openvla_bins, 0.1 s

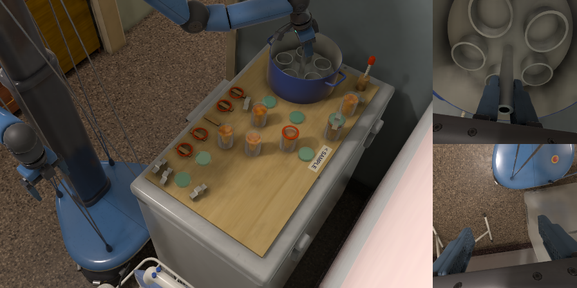R -480 113 1203, 1 57 82, 59 -66 46, 94. L 317 -326 1442, 32 49 81, -20 -80 56, 20. Base. Camera 2000, -1 -57 -82

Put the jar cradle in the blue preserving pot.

128 128 128 128 128 128 255 128 132 134 128 128 128 0 128 128 128
